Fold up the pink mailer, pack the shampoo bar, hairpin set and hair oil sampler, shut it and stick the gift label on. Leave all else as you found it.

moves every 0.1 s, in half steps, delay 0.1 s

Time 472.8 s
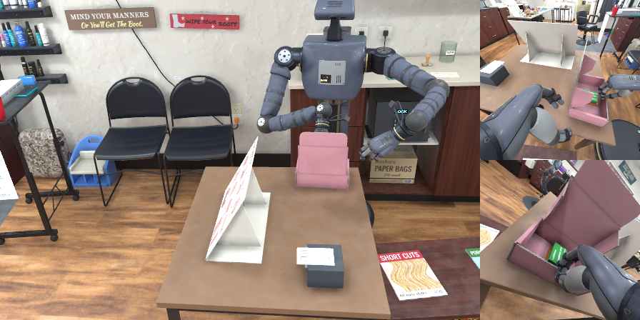C530 R575745666496599487473486405000t515546622i523558624m506560623r489543556l478542551e517729733 L612713619484583554591491541050t515486624i524421625m506420626r490460566l479461560e687672666

Rt501505498i500497499m500498499 L479516498477522508500t500505500i500495500m501495499e486506494
Rt500499500i500501500m500501500 L474520497476526511500e482514495
Rt500498500i499502500m500502500 L476520496476524511500m500498500e484514496
Rt500497500i499503500m500503500 L476520496476524511500
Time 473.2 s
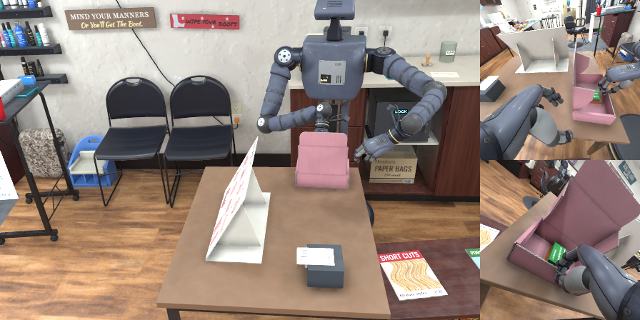C530 R575745666496599487473486405002t515544623i523560625m506561623r489543556l478542551e517729733 L607717618486590542597503525060t515490624i524416625m507416625r490460566l479461560e684674665

R500492500t500497500i500504500m500504500 L477520498474526511500
R500456500i500502500m500502500e504488476 L474524497474526511500
R499418498t500491501i501501500m500500501r500500503l500499501e510478456 L470526498476524511500
R500402492506500498500t500490501r501498506l501498505e521470442 L461538501478524510500
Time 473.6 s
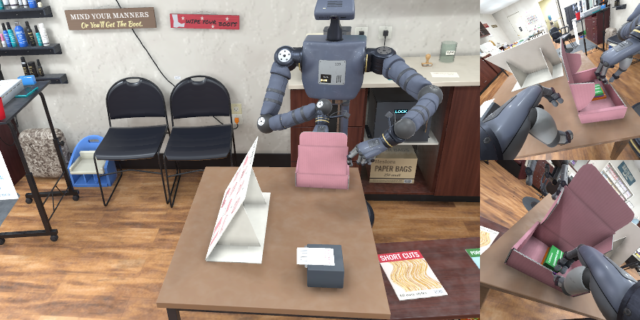C530 R575735666496599486473486405009t515540623i523563625m506564623r489543557l478541551e518726728 L601723617485595527599514504060t515491624i524416625m507415625r490460566l479461560e680678664

R498402484512498497500t500491501i501501500m500499501r500499504l501499504e520458432 L451550503480522510500
R497414476515496496500t500495501i500501501m500500501r500498505l501499506e484416413 L446556507487514506500
R494426471520496497500t500497501i500501501r500499504e454382409 L444554509
R489426468522496496500r500498503l500499504e458378423 L439556513
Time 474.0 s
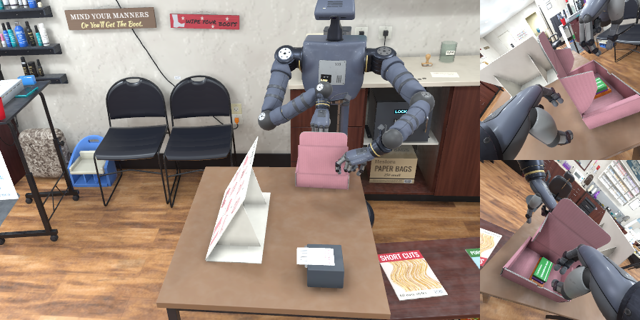C530 R574716661499600497475497403018t515530624i523564625m506564625r490541563l479539557e515709711 L589734618483597519598519491060t515491624i524416625m507415625r490460566l479461560e671684663

R488416466523496494500r500500502l500500502e475386439 L429560520
R492408463527494492500r500500502e487386447 L428556526
R493406458527494492500e494380456 L442538531
R492416448525494493500e493384469 L462522529
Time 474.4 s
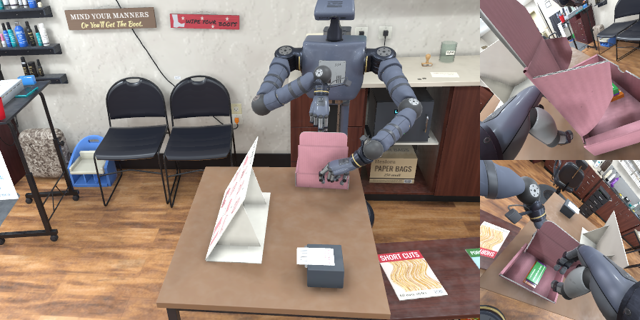C530 R572697653503599517479517404019t515529625i523564626m506564625r490540566l478539559e511684699 L575746623484597519598518491060t515491624i524416625m507415625r490460566l479461560e661690663

R489436430524496495500m500501500e500388477 L484510517
R483462417520498497500i500501500e508400483 L497504505
R481492410515500496500e515420487
R483520424512500497500e522450490 Le500498500
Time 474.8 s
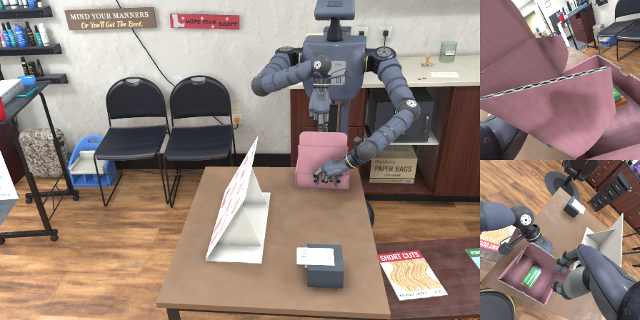C530 R569687637506594532482533407020t515529625i524564626m506565625r490540566l478539559e514662695 L573747625484597519598518491060t515491624i524416625m507415625r490460566l479461560e660691664

R490544457506500498500e513492494
R496550487
R500532500
hold
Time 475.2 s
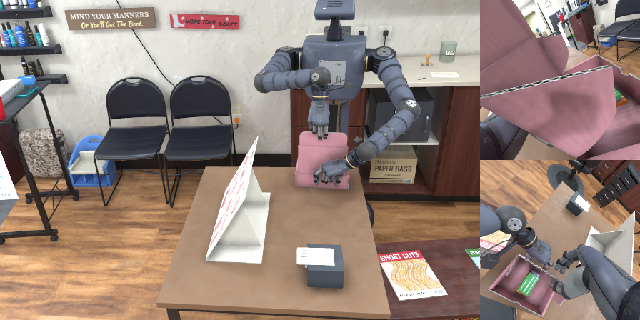C530 R568695631507593535482536408020t515529625i524565626m506565625r490540566l478539559e515662694 L573747625483597519598518491060t515491624i524416625m507415625r490460566l479461560e660691664

hold
hold
R501528502 L502500506
R501554504498500501500 L503500510
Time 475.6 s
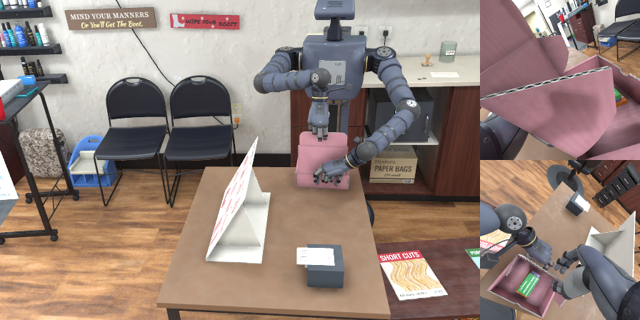C530 R568698631507594535482535408020t515529625i524565626m506565625r490540566l478539559e514663694 L573747626483597519598519491060t515491624i524416625m507415625r490460566l479461560e661691664

R499560504 L502500508
R500554500496500501500
R498542492484500502500
R497528490471500506500
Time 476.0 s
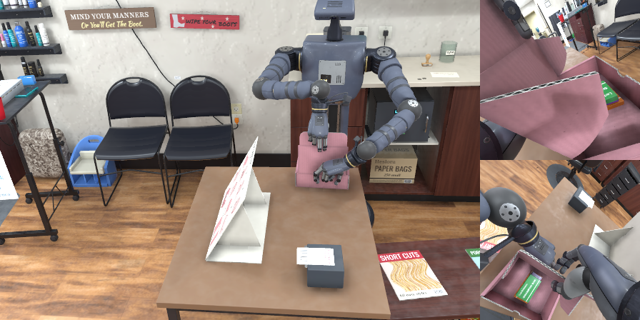C530 R568709631505596529482530406020t515529625i524565626m506565625r490540566l478539559e512670696 L573747627483597519598518491060t515491624i524416625m507415625r490460566l479461560e662691664

R499512496464500506500e471510514
R501498504462500506500e466504518
R502494508462500506500
R502494508462500506500
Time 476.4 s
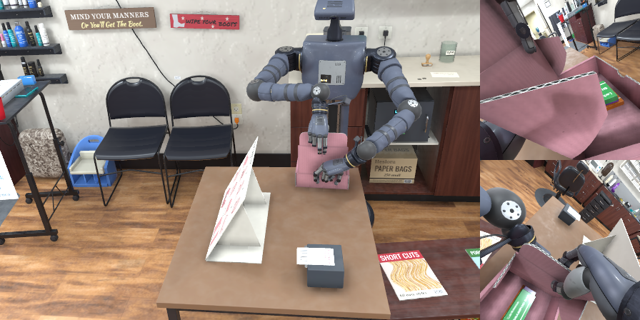C530 R567710630500600501481501402021t515528625i524565626m506565625r490540566l478539559e505672699 L573747627483597519598518491060t515491624i524416625m507415625r490460566l479461560e662691664

R502494508463500508500t501501499
R502494508463500508500l501499500
R502494508462502506500t501504499
R500496508462502506500t501507499e490510509
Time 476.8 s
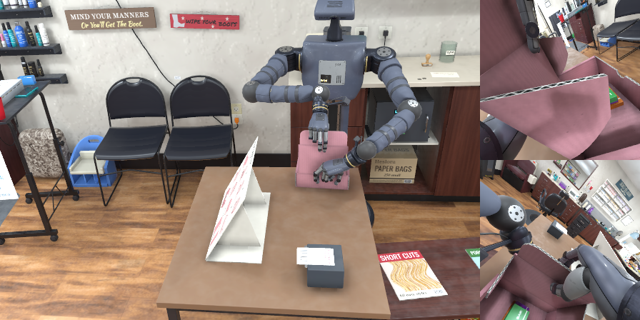C530 R568709630495596473481473406026t515523625i524565626m506565625r490540566l479539560e501675702 L573747627483597519598518491060t515491624i524416625m507415625r490460566l479461560e662691664

R501498510461500509500t501509498
R500496508461500509500t501511498
R502498508460502507500t501513498
R502498508460502507500t501514497
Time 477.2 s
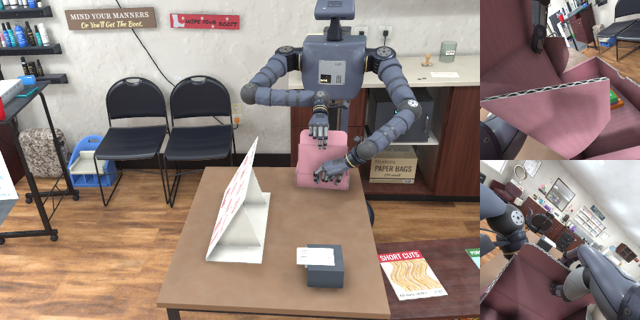C530 R568708631490585448484447417027t515523625i524565626m506565625r490540566l479539560e500679704 L573747627483597519598518491060t514490624i524416625m507415625r490460566l479461560e662691664

R503500510460500507500t501515497e502522506 Lt502501500
R502500508458500507500t502515497e503518503 Lt503501500
R500500508458502507500t502515497
R502500508460502507500t502515497
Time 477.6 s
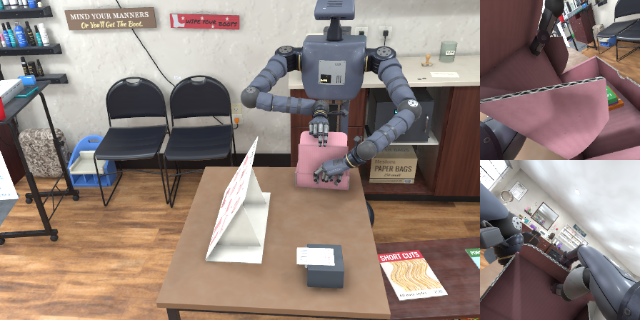C530 R568708633486565426488424436023t515526625i524565626m506565625r490541567l479539560e500684705 L573747627483597519598518491060t514491624i524416625m507415625r490460566l479461560e662691664

R502500508460502507500t501515497 Lt503501501
R502500508463500508500
R501502504474500505500t501512497
Rt501510497r500499499
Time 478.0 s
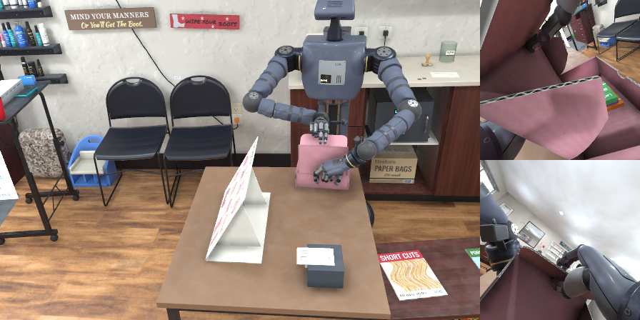C530 R568707634483545412492411456017t515532624i524565626m506565625r490541567l479539560e502689706 L573747627483597519598518491061t515491625i524416625m507415625r490460566l479461560e662691664

Rt501509497 Lt503500500
Rt501508498
Rt501507498r500498498
R499504498502502499500t501498499i500507500m500507500e503498497 Lt502499500
R499516496510502497500t501487499i500515500m500515500e501496498
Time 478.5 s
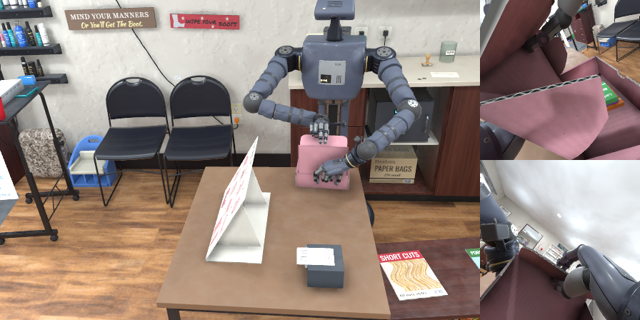C530 R568707634483545412491411456017t515533624i524565626m506565625r490540566l479539560e502689706 L573747627484597519598518491061t515491625i524416625m507415625r490460566l479461560e662691664

R499524496516500498500t501474500i500522500m500522500
R499524496518500497500t500465500i500523500m500523500 Lt502499499
R499524498520500497500
R500526500522500496500t499487500r501499501
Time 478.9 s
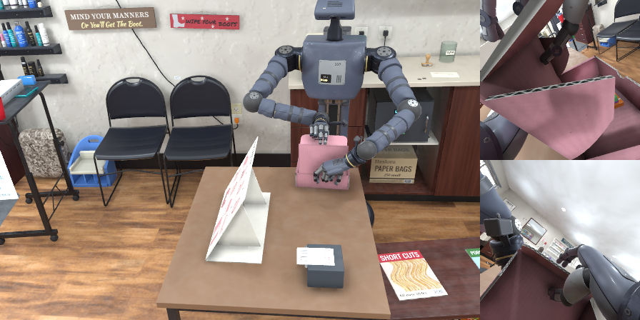C530 R568711633484555418489417446071t516504624i524590626m506590625r490540564l479538559e502688706 L573747627483597519598518491060t515491624i524416625m507415625r490460566l479461560e662691664

R498528501523500494500t501496501r501499502
R499528502525500493500t500500501
R501526504528500494500t499502501r500499502e496494499
R500524506528500494500t499504501r500498502e497488497 Lt502499501
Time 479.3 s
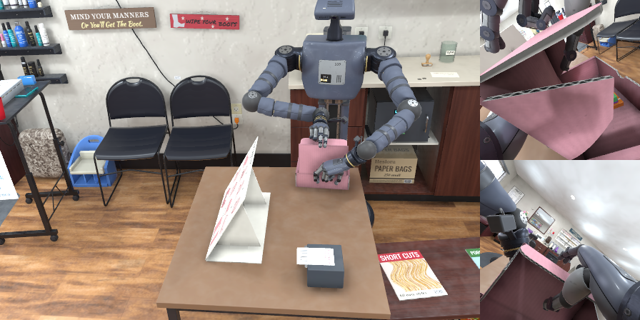C530 R569715635486569429487428432085t516494624i524594626m506594625r491541565l479538559e501687706 L573747627483597519598519491060t515491624i524416625m507415625r490460566l479461560e662691664

R500522506527500492500t499505501
R500520506529502492500t499506501
R501500512529502492500t499507501r500497501
R503466524531500491500
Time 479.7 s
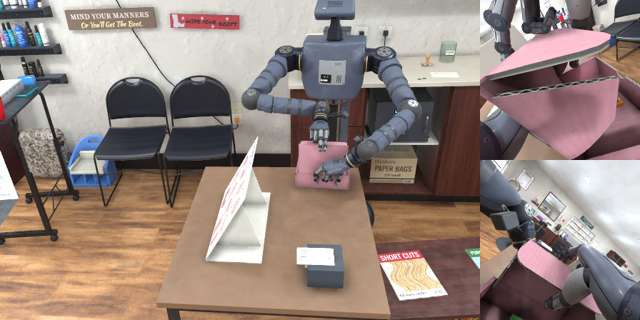C530 R569717637488583445484444419083t515496624i524594626m506594625r490541566l479538560e500684705 L573747627483597519598519491060t515491625i524416625m507415625r490460566l479461560e662691664

R504438528533500491500t500505500e492456492
R505426524533500493500t500501500e500444485
R502424508536500494500t500498500 Lt501500500
R498424486536500494500r500501500
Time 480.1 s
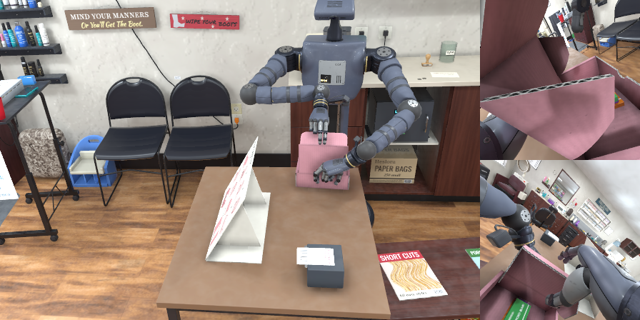C530 R570704643493594467481467408077t515502625i524594626m506594625r490538567l479538559e500674703 L573747627484597519598518491060t516490625i524416625m507415625r490460566l479461560e662691664

R495428466535500492500
R490444451535500492500
R488468441535500492500r500501499 Lt500500499
R486498435533500493500 Lt499500500
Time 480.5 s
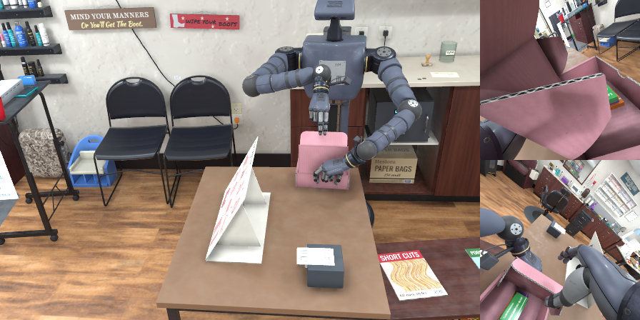C530 R569690636499600494480494402080t514499625i524594626m506594625r490539567l479538559e506665698 L573747627483597519598518491060t516490625i524416625m507415625r490460566l479461560e662691664

R489514445526500495500
R494512472
hold
R499500502
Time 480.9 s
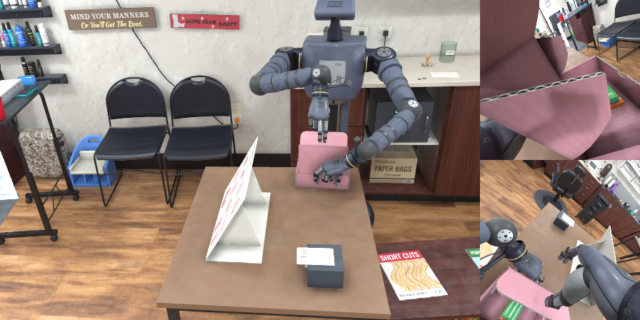C530 R567692627502599510481510402080t514499625i524594626m506594625r490540566l479538559e510664696 L573747627483597519598518491060t515491625i524416625m507415625r490460566l479461560e662691664

hold
L513494488t500508500i500492500m500492500
L542484463t500510500i500490500m500490500
L570472453
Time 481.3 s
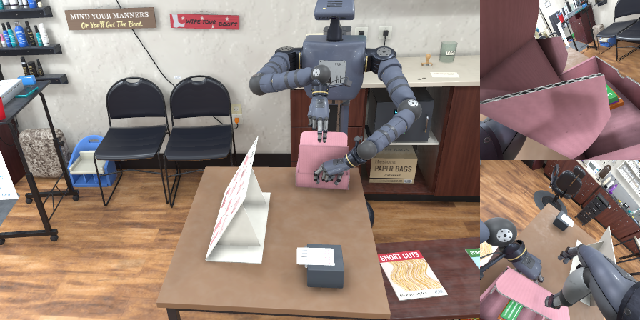C530 R567692627502600509481509402080t514499625i524594626m506594625r490540566l479538559e510664696 L575746625483597519598518491068t515494625i524411626m507411625r490460566l479461560e663690664

L589470463e546478500
L597468475e562476506
L598468485e567480510
L591470498507496502500e569486518
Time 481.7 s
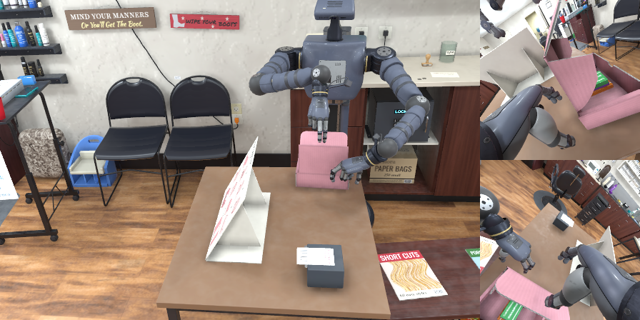C530 R567692627502600509481509402080t514499625i524594626m506594625r490540566l479538559e510664696 L595739617483597519598519491080t515500625i524406626m507406625r490460566l479461560e675686665

L580476513516486506500
L565484523523480508500
L546492531525478509500
L531498535526478511500
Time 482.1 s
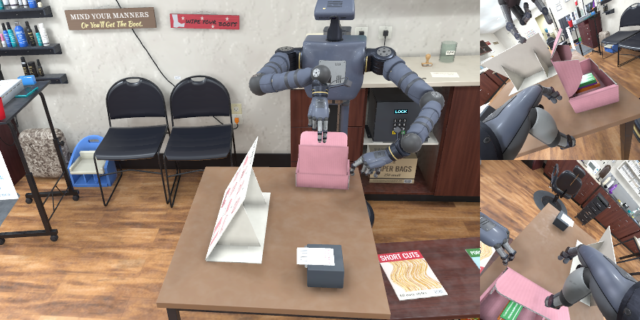C530 R567692627502600509481509402080t514499625i524594626m506594625r490540566l479538559e510664696 L611735621476593528597524505080t515501625i524406625m507406625r490460566l479461560e690686671

L523500537526478511500
L520500536525476509500
L521500538525476509500
L519502538526478511500e545500535
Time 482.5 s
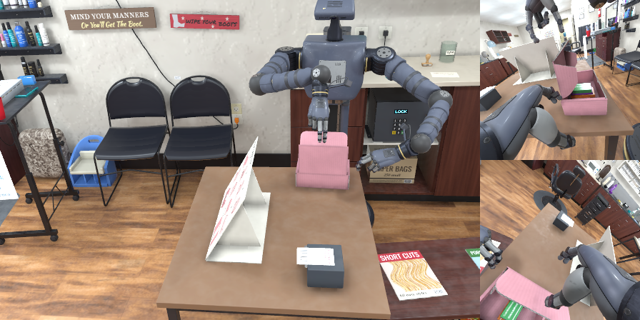C530 R567692627502600509481509402080t514499625i524594626m506594625r490540566l479538559e510664696 L616734629463584540592528527080t515501625i524406625m507406625r490460566l479461560e701688679

L518502536526478511500
L517502537525478509500
L513502538525478509500
L510502535526476511500
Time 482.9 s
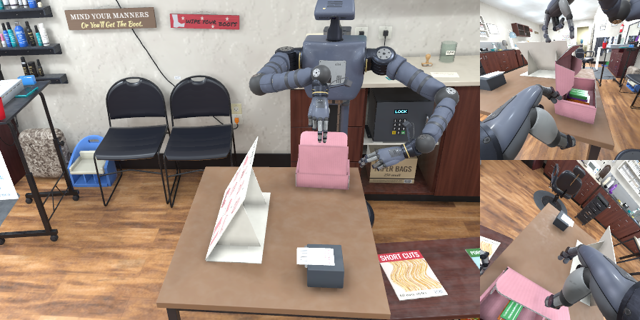C530 R567692627502600509481509402080t514499625i524594626m506594625r490540566l479538559e510664696 L619734638449572547583528548080t515501625i524406625m507406625r490460566l479461560e710688687

L508502535526476511500
L504502536526478511500e528512542
L499504534525478509500e524516543
L497504534525478509500e521514540
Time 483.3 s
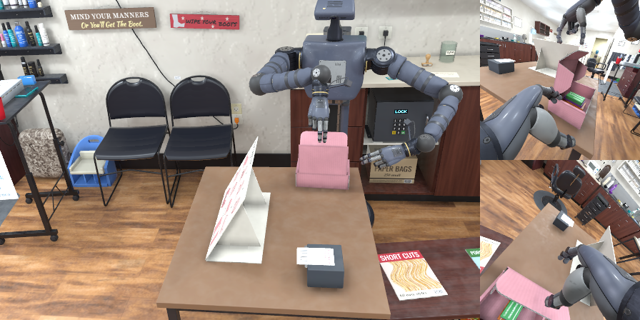C530 R567692627502600509481509402080t514499625i524594626m506594625r490540566l479538559e510664696 L620734646435557550571523567080t515501625i524406625m507406625r490460566l479461560e717690696

L495502535526476511500e521510540
L493504535526476511500e520510540
L491504534525478509500e517512539
L491504534525478509500e515512537
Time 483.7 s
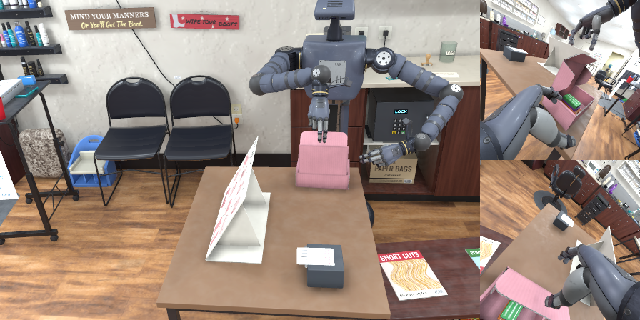C530 R567692627502600509481509402080t514499625i524594626m506594625r490540566l479538559e510664696 L618734653422542547556513582080t515501625i524406625m507406625r490460566l479461560e721692705

L491504534525478509500e513514540
L491504534526478511500e512516542
L489504536526476511500e510518545
L489502534524478510500e508518543
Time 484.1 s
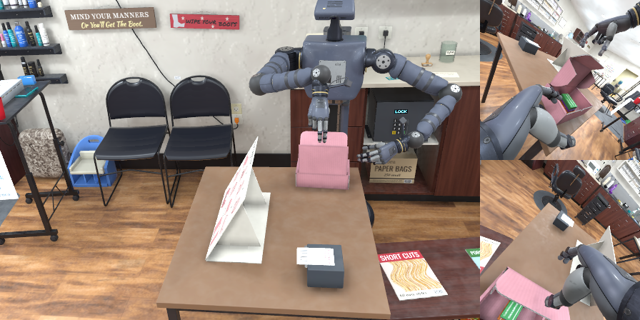C530 R567692627502600509481509402080t514499625i524594626m506594625r490540566l479538559e510664696 L616735660412527539540499592080t515501625i524406625m507406625r490460566l479461560e724696714

L491502527519482507500e503520539
L495502518512488505500e500516529
L498502509505496503500
hold
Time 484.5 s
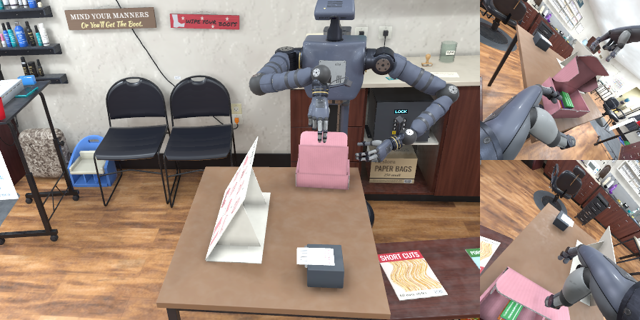C530 R567692627502600509481509402080t514499625i524594626m506594625r490540566l479538559e510664696 L614735665407518531529489595080t515501625i524406625m507406625r490460566l479461560e724699720

hold
L498498501500500500500
hold
L500500500
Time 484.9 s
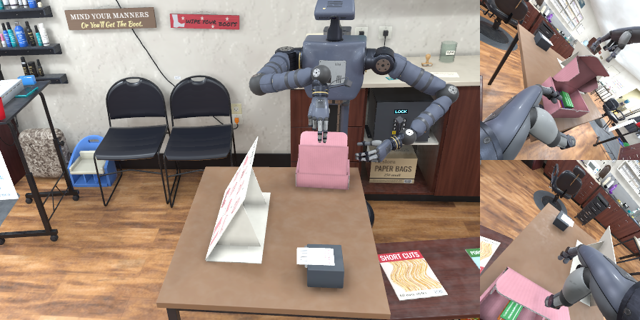C530 R567692627502600509481509402080t514499625i524594626m506594625r490540566l479538559e510664696 L614735665407517531529489595080t515501625i524406625m507406625r490460566l479461560e724699720

Li500499500m500501500
Lt500503500i498497500m499513498
Lt500507500i495493500m498535485
Lt500510499i493491499m499544466
